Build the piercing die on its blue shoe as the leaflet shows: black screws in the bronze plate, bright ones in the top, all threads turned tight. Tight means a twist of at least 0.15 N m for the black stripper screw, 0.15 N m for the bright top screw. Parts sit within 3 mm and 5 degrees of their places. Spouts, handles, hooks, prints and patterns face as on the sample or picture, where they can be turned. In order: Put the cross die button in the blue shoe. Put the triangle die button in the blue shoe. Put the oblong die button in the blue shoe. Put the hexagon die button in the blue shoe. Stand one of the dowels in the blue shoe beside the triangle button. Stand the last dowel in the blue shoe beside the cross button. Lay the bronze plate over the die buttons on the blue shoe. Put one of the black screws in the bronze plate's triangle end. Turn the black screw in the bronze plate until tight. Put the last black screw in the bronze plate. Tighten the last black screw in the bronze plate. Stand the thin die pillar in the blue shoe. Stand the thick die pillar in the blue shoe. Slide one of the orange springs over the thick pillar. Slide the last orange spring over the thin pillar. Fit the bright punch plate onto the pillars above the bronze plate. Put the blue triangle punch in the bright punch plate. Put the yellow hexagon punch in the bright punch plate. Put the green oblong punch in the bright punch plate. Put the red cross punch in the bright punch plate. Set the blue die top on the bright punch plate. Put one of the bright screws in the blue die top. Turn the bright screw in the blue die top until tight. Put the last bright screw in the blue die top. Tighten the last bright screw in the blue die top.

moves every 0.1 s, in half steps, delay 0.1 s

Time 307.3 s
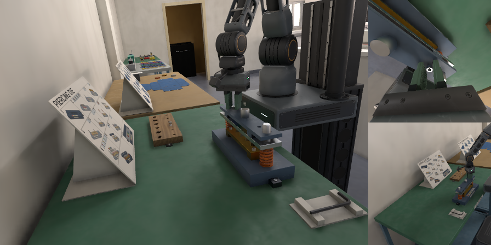C520 R532558435500600500413500548017e573446475

R500500500500406500500
R500500500500386500500
R500500500500384500500
R500500500500382500500
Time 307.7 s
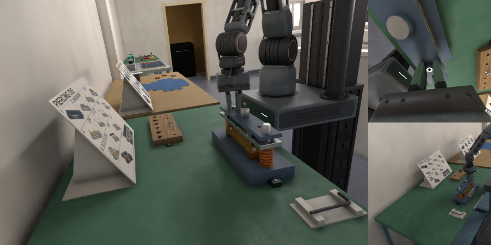C520 R532558435500600500400500493017e573446475

R500500500500382500500
R500500500500382500500
R500500500500382500500
R500500500500382500500
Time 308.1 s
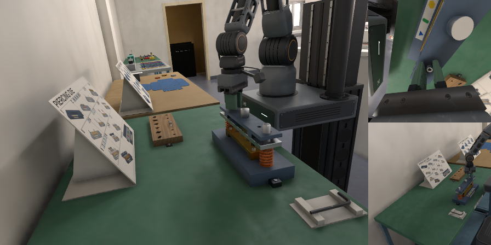C520 R532558435500600500442500419017e573446475

R500500500500382500500
R500500500500382500500
R500500500501382499500
R499500501501382499500
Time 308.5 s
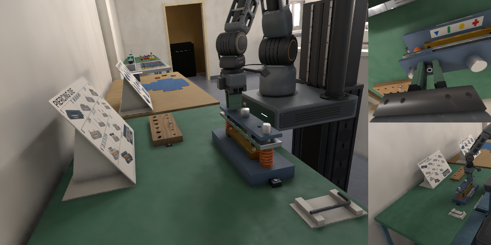C520 R532558434500600500525500403017e573446475

R500500500500382500500
R500500500500382500500
R500500500500382500500
R500500500500384500500
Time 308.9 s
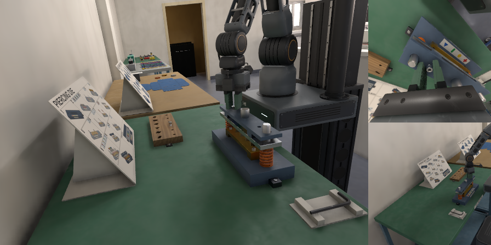C520 R532558435500600501591500459017e572446475

R500500500500382500500
R500500500500382500500
R500500500500382500500
R500500500500382500500
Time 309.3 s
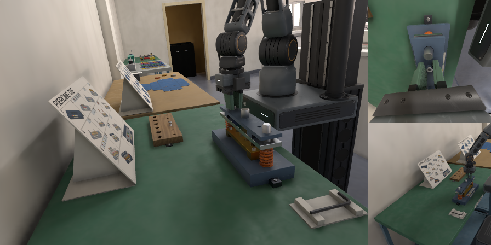C520 R532558434500600501585500553017e572446475

R500500500500382500500
R500500500500382500500
R500500500500382500500
R500498500500382500500
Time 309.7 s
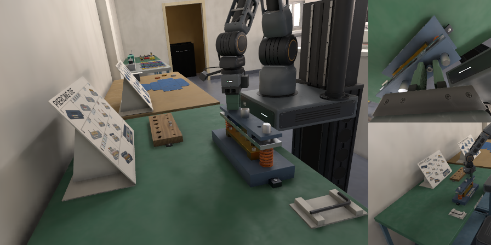C520 R532558434500600501513499599017e572446475

R499498501500390500500
R499500501500432500500
hold
hold
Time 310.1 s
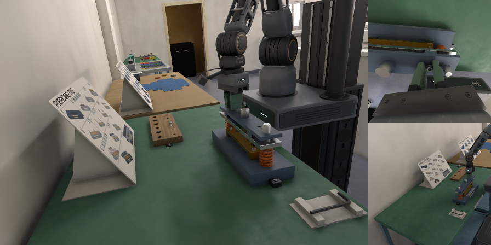C520 R532558435500600501451499587017e573446475

R500500500500500500500
hold
R500500500500500500483
hold
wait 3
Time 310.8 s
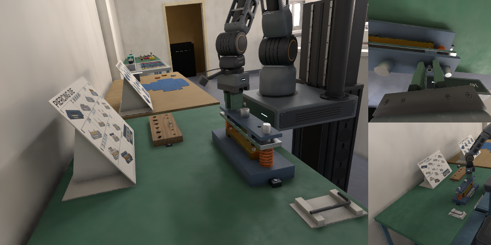C520 R532558435500600501451499587014e572446475

hold
R500500500500508500500
R500500500500548500500
R500500500500592500500
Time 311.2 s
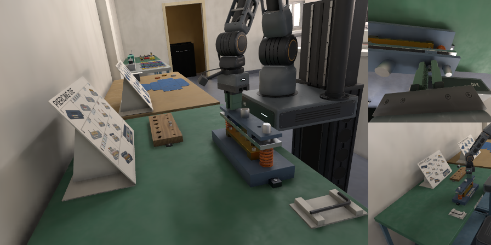C520 R532558435500600501465499594012e572446475

R500500500500614500500
R500500500500618500500
R500500500500618500500
R500500500500618500500
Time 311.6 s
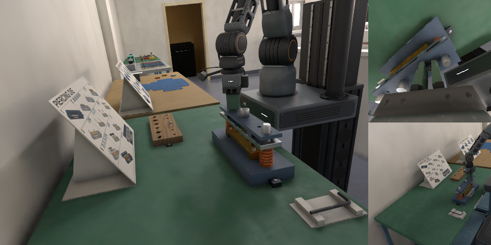C520 R532558435500600501538499592012e572446475

R500500500500618500500
R500500500500618500500
R500500500500618500500
R500500500500618500500
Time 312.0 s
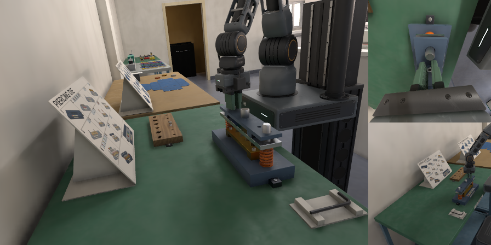C520 R532558435500600501598500519012e572447475

R500500500500620500500
R500500500500618500500
R500500500500618500500
R500500500500618500500
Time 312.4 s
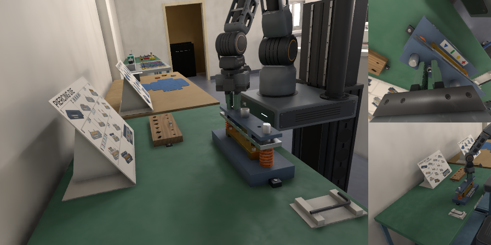C520 R532558435500600500583500445012e572447475

R500500500500618500500
R500500500500616500500
R500500500500618500500
R500500500500618500500
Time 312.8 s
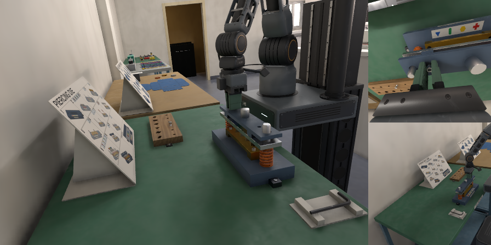C520 R532558435500600500511500401012e572446475

R500500500500618500500
R500500500500618500500
R500500500500618500500
R500500500500618500500
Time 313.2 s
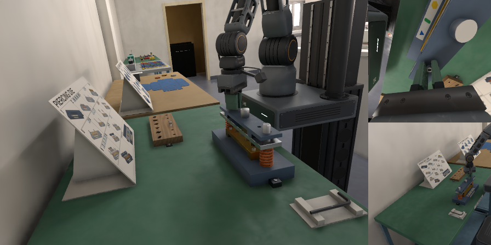C520 R532558434500600500430500429012e572446475

R500500500501618499500
R500500500501618499500
R500500500500618500500
R500500500500610500510
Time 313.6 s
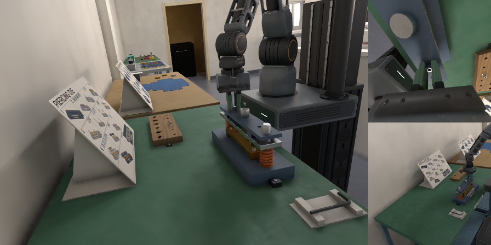C520 R532558434500600500400500508012e572447475

R500500500500570500505
hold
R501500501500504500500
hold
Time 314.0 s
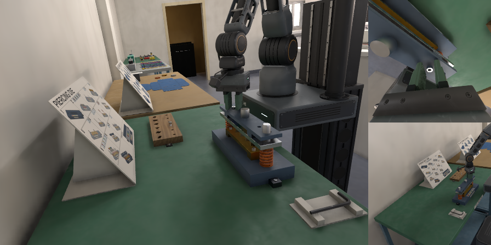C520 R532559435500600500413500549017e572447475

hold
R499500499500490500500
R499500499500450500500
R500500500500408500500
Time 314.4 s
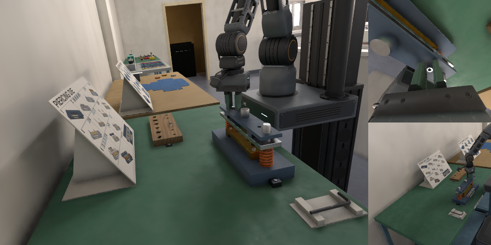C520 R532559434500600500406500534017e572447475

R501500501500388500500
R500500500500382500500
R500500500500380500500
R499500501500384500500
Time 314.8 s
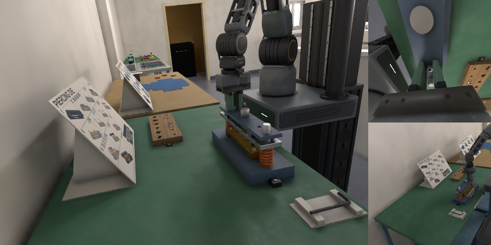C520 R532559434500600501408500461017e572447475

R499498501500382500500
R500498500500382500500
R500500500500382500500
R500500500500382500500
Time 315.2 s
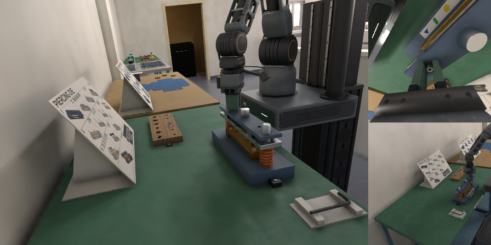C520 R532558435500600500471500404017e572446475

R500500500500382500500
R500500500500380500500
R500500500501382499500
R500500500501382499500
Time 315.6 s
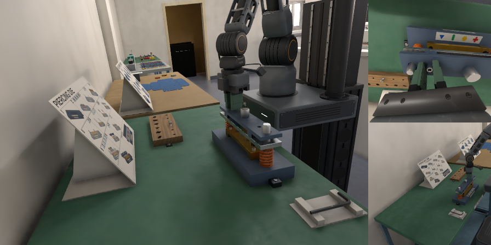C520 R532558435500600500556500417017e573446475

R500500500500382500500
R500500500500382500500
R500500500500384500500
R500500500500382500500
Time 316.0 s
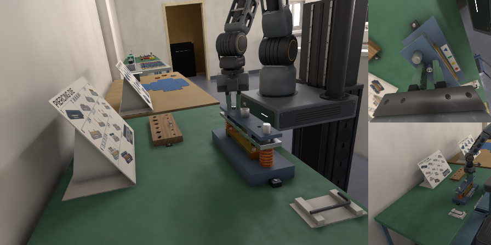C520 R532558435500600501600500490017e572447475

R500500500500382500500
R500500500500382500500
R500500500500382500500
R500500500500382500500
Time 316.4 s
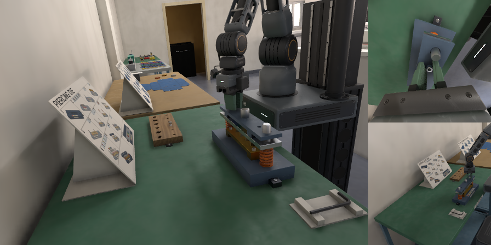C520 R532558434500600501571500570017e572447475

R500500500500382500500
R500500500500382500500
R500500500500382500500
R499500501500390500500
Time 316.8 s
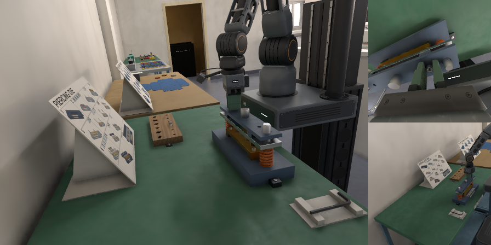C520 R532559434500600500491499600017e572447475

R499500501500430500500
hold
hold
hold
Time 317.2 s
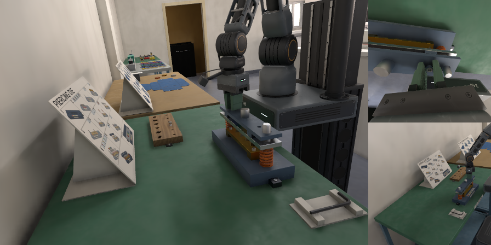C520 R532559435500600500451499587017e572447475

R500500500500500500483
hold
hold
hold
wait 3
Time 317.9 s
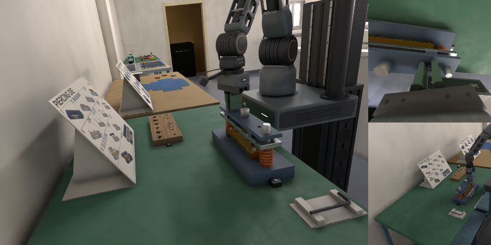C520 R532559435500600500451499587012e572447475

hold
R500498500500526500500
R500498500500574500500
R500498500500606500500
R500498500500616500500
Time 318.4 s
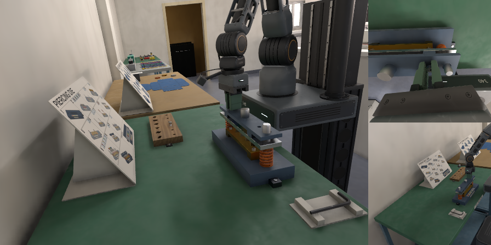C520 R532559435500600500475499597012e572447475

R500498500500618500500
R500498500500618500500
R500498500500618500500
R500498500500618500500
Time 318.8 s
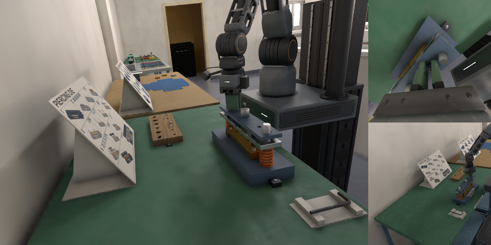C520 R532559435500600501558500582012e572447475

R500498500500618500500
R500500500500618500500
R500500500500616500500
R500500500500618500500
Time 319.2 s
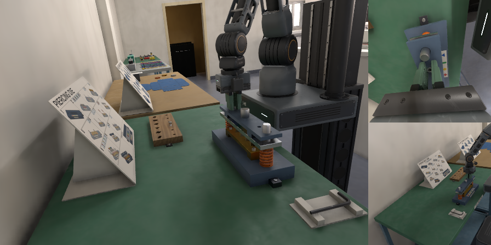C520 R532559435500600500600500497012e572447475

R500500500500618500500
R500500500500616500500
R500500500500618500500
R500500500500620500500
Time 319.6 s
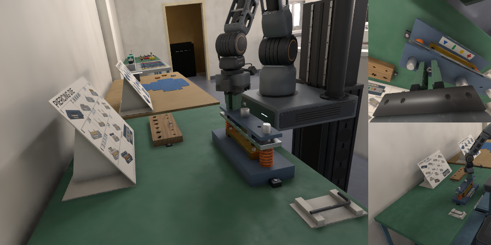C520 R532559435500600500570500428012e572447475

R500500500500618500500
R500498500500618500500
R500498500500618500500
R500498500500618500500
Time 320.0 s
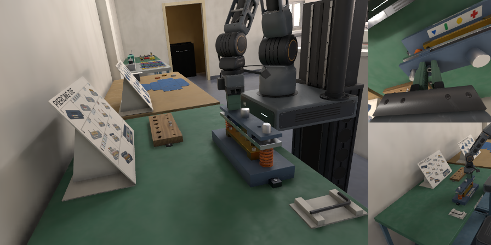C520 R532559435500600500478500403012e572447475

R500498500500618500500
R500498500500618500500
R500498500500618500500
R500498500500618500500
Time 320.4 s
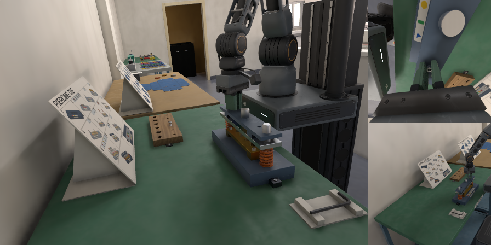C520 R532559435500600500416500446012e572447475

R500498500500618500500
R500500500500618500500
R500498500500590500510
R500498500500546500505
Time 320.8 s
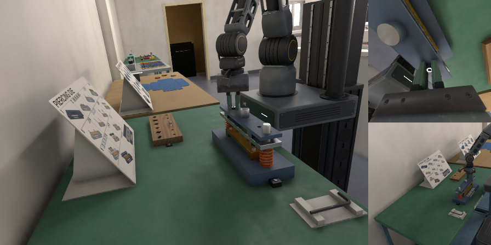C520 R532559435500600500405500530012e572447475

hold
hold
hold
hold
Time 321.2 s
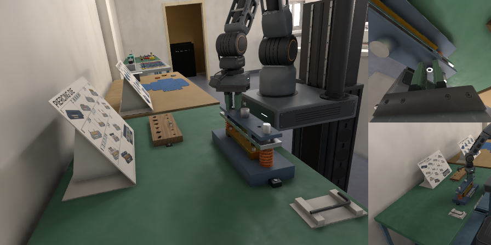C520 R532559434500600500413500549017e572447475

R500502500500474500500
R501500501500430500500
R501500501500400500500
R500500500500392500500
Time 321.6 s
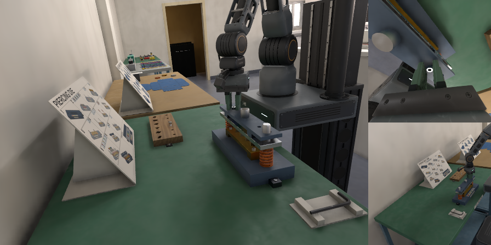C520 R532559435500600500403500526017e572447475

R500500500501390499500
R500500500501388499500
R500500500500388500500
R500500500500388500500
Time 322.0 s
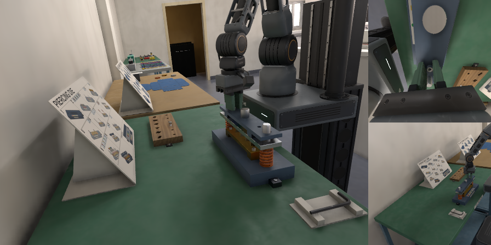C520 R532559435500600501415501448017e572447475

R500500500500388500500
R499500501499390499500
R499500501499390499500
R500500500500388500500
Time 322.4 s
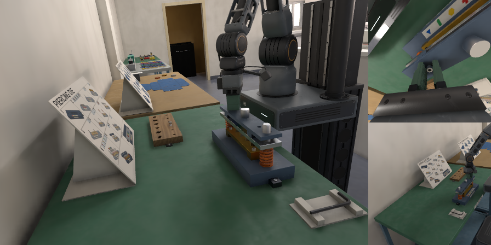C520 R532559435500600500482500402017e572447475

R500500500500388500500
R500500500500390500500
R500500500500390500500
R500500500500388500500
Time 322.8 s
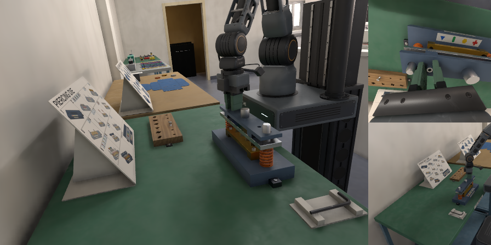C520 R532559435500600500560500420017e572447475

R500500500500388500500
R500500500500388500500
R500500500500388500500
R500500500500390500500
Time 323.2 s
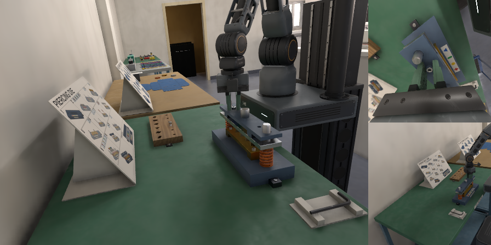C520 R532559435500600500600500491017e572447475

R500500500500414500500
R500498500500458500500
hold
hold
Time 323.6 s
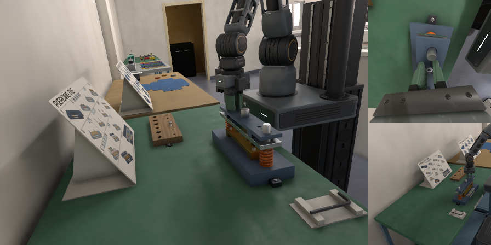C520 R532559435500600501587500549017e572447475

hold
R500500500500500500483
hold
hold
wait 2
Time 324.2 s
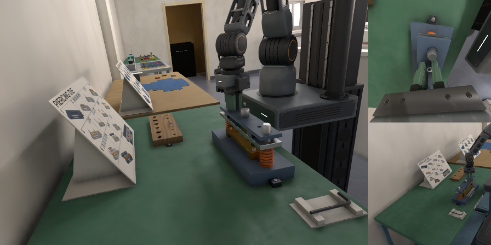C520 R532559434500600501587500549012e572447475

hold
R500500500500526500500
R500502500500570500500
R500502500500600500500
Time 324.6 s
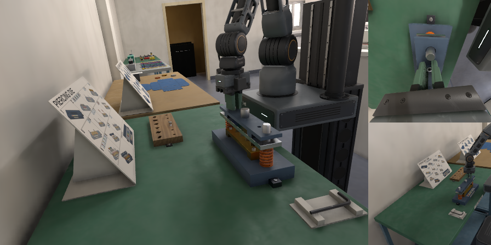C520 R532559434500600501593500536012e572447475

R500502500500608500500
R500502500500612500500
R500502500500612500500
R500502500500612500500
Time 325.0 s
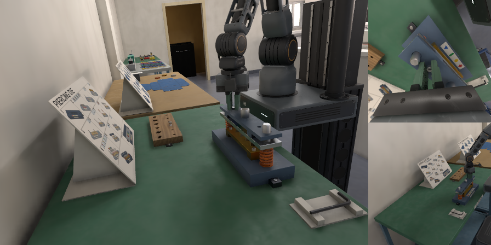C520 R532559434500600500585500448012e572447475

R500502500500612500500
R500502500500604500500
R500502500500588500500
R500502500500578500500
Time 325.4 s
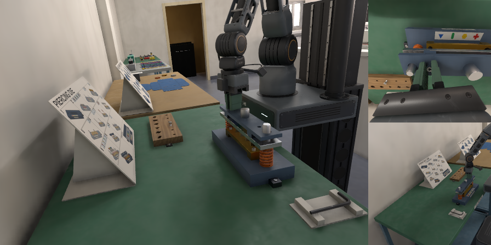C520 R532559434500600500533500406012e572447475

R500502500500574500500
R500502500500568500500
R500500500500558500500
R500500500500550500500
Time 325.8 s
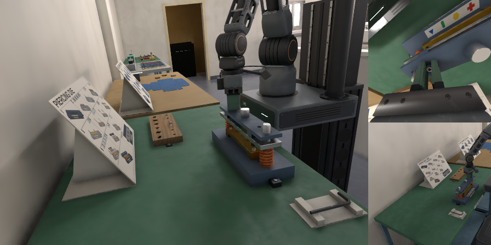C520 R532559435500600500481500402012e572447475

R500500500500548500500
R500500500500490500500
hold
hold
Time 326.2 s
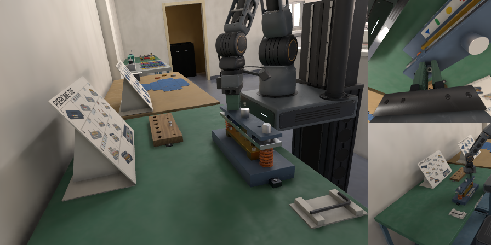C520 R532559435500600500471500404012e572447475

hold
hold
R500500500500548500500
R500500500500598500500
R500500500500620500500
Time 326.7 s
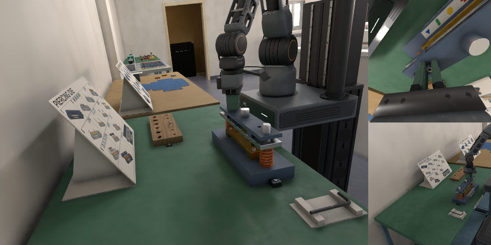C520 R532559435500600500450500413013e572447475

R500500500500612500510
R500500500500570500505
R500500500500526500500
hold
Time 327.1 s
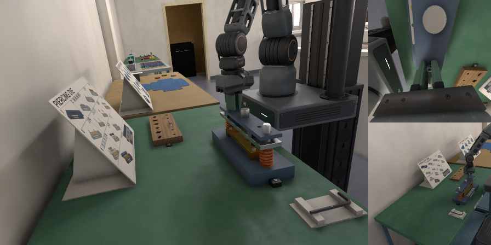C520 R532559434500600500409500459015e572447475

R500500500500500500500
hold
hold
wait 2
R500484500
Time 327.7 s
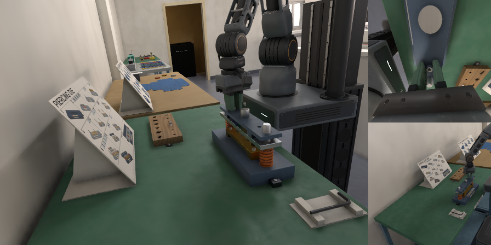C520 R532559434500600500408500461017e572447475

R499466501
R491454508
R479454518500498500506
R450468538500488500500
